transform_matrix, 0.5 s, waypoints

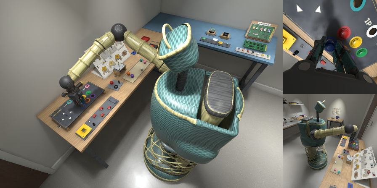R 732 129 98, 0 0 -100, 33 -94 0, 30. Base. Camera 28 513 980, 27 -55 -79, -93 -37 -5
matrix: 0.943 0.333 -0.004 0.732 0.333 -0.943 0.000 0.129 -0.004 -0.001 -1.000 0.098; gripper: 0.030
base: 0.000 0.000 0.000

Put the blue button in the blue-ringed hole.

matrix: 0.943 0.333 -0.004 0.733 0.333 -0.943 0.000 0.128 -0.004 -0.001 -1.000 0.097; gripper: 0.000
